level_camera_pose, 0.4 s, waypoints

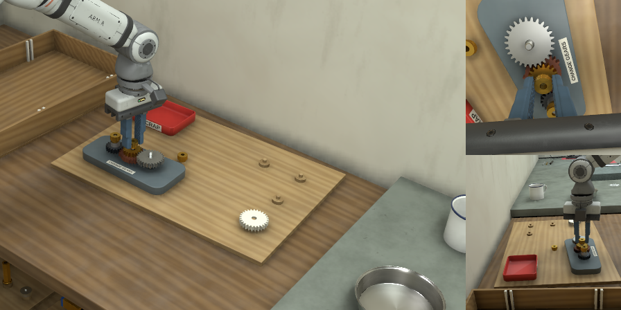R -133 865 1370, -1 100 0, -73 -1 -69, 21. Base. Camera 948, 5 54 84, 100 -9 0
R467716592499600500427499431021 B500500500

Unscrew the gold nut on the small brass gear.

R467716592500600501504501400010
